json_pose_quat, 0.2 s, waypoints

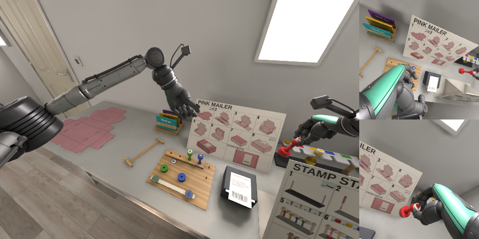R 485 -356 262, 12 13 -98, 92 -37 7, 13, tips 15 32 124, 24 61 125, 5 60 124, -10 43 56, -22 42 51. L 475 4 337, -47 -72 -52, -67 -10 74, 28, tips 16 -17 107, 16 -77 108, 6 -44 74, -10 -41 66, -21 -39 60. Base. Head 9 31. Camera 120 13 571, 80 13 -58, 15 -99 -1
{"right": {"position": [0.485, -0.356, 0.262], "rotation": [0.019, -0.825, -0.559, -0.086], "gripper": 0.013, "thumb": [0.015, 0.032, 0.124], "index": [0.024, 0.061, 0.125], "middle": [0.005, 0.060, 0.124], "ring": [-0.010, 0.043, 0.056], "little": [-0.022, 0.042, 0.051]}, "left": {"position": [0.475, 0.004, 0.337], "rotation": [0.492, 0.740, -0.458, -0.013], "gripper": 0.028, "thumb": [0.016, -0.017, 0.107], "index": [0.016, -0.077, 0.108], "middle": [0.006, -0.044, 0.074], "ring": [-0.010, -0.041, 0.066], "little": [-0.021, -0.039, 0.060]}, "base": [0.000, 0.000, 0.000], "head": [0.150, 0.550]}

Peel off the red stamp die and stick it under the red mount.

{"right": {"position": [0.491, -0.418, 0.237], "rotation": [-0.030, -0.887, -0.461, -0.007], "gripper": 0.000, "thumb": [0.016, 0.050, 0.118], "index": [0.023, 0.054, 0.123], "middle": [0.005, 0.049, 0.118], "ring": [-0.011, 0.042, 0.056]}, "left": {"position": [0.475, 0.003, 0.338], "rotation": [0.474, 0.740, -0.477, -0.010], "thumb": [0.016, -0.016, 0.106], "index": [0.015, -0.077, 0.107]}, "head": [0.148, 0.550]}
